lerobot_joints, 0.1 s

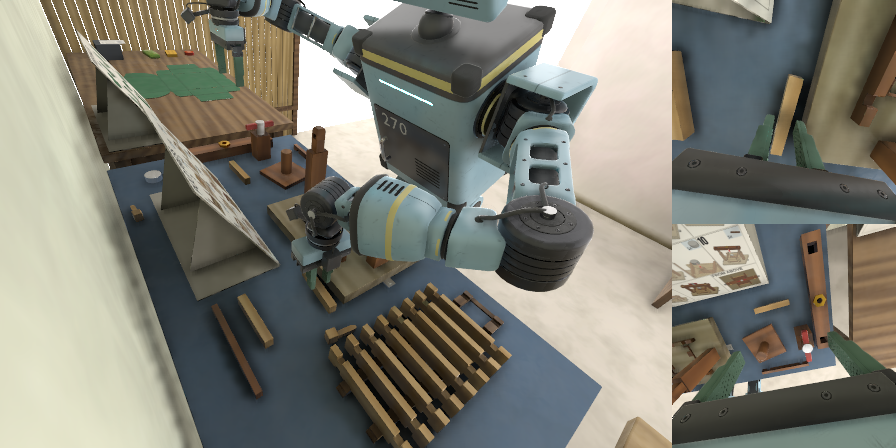R joints 152 74 -104 111 -75 104 -142, 421 -403 297, 0 0 -100, 0 -100 0, 110. L joints 110 36 -99 104 81 -79 -24, 481 155 45, 0 0 -100, -100 6 0, 27. Torso joints 393. Base. Camera 749 483 567, -51 -57 -65, -80 59 11
{"right_j1.pos": 151.7, "right_j2.pos": 73.9, "right_j3.pos": -104.1, "right_j4.pos": 111.5, "right_j5.pos": -74.5, "right_j6.pos": 103.8, "right_j7.pos": -141.7, "right_grip.pos": 100, "left_j1.pos": 110.1, "left_j2.pos": 36.2, "left_j3.pos": -99.2, "left_j4.pos": 104.2, "left_j5.pos": 80.5, "left_j6.pos": -78.6, "left_j7.pos": -23.8, "left_grip.pos": 24, "t1.pos": 392.7, "forward.pos": 0.0, "left.pos": 0.0, "turn_left.pos": 0.0}

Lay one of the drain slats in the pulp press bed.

{"right_j1.pos": 151.7, "right_j2.pos": 73.9, "right_j3.pos": -104.1, "right_j4.pos": 111.5, "right_j5.pos": -74.5, "right_j6.pos": 103.8, "right_j7.pos": -141.7, "right_grip.pos": 100, "left_j1.pos": 109.6, "left_j2.pos": 36.1, "left_j3.pos": -99.4, "left_j4.pos": 104.1, "left_j5.pos": 79.9, "left_j6.pos": -78.2, "left_j7.pos": -23.7, "left_grip.pos": 24, "t1.pos": 392.7, "forward.pos": -0.2, "left.pos": -0.2, "turn_left.pos": 0.0}
